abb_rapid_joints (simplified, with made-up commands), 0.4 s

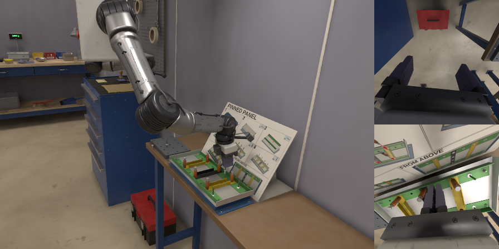R joints 12 48 -40 92 40 -64 30, 435 -369 95, 20 1 -98, 1 -100 -1, 3. L joints -27 45 7 126 43 -94 20, 265 411 210, 0 0 -100, 0 -100 0, 94. Torso joints 632. Base. Camera -41 -1246 625, 30 89 -35, 95 -31 3
T_ROB_R: MoveAbsJ [12.3,47.6,-39.6,92.3,40.3,-64.2,30.0], v10, fine, tool0;
T_ROB_R: g_MoveTo 2.7;
T_ROB_L: MoveAbsJ [-26.5,44.9,7.4,125.8,43.3,-94.4,19.9], v10, fine, tool0;
T_ROB_L: g_MoveTo 94.0;
Set_torso [631.6];
Set_base [0.0,0.0,0.0];

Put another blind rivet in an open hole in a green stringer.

T_ROB_R: MoveAbsJ [12.2,47.1,-39.8,91.1,40.0,-63.5,29.5], v20, fine, tool0;
T_ROB_R: g_MoveTo 0.0;
Set_base [0.0,-0.2,0.0];
